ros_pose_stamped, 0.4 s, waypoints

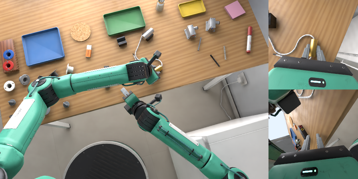R 523 80 31, 38 68 -62, -18 -61 -77, 22. L 679 -2 19, 44 -28 -85, -53 -85 0, 24. Camera 359 -42 1023, 19 9 -98, 42 -91 0
right_pose: {position: {x: 0.5234, y: 0.0796, z: 0.0315}, orientation: {x: -0.886, y: 0.164, z: -0.137, w: 0.412}}
right_gripper: {position: 0.0220}
left_pose: {position: {x: 0.6793, y: -0.0017, z: 0.0192}, orientation: {x: 0.925, y: -0.265, z: 0.261, w: 0.075}}
left_gripper: {position: 0.0244}

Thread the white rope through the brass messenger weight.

right_pose: {position: {x: 0.5234, y: 0.0794, z: 0.0314}, orientation: {x: -0.886, y: 0.164, z: -0.137, w: 0.412}}
left_pose: {position: {x: 0.6791, y: -0.0016, z: 0.0192}, orientation: {x: 0.925, y: -0.265, z: 0.261, w: 0.075}}
left_gripper: {position: 0.0421}
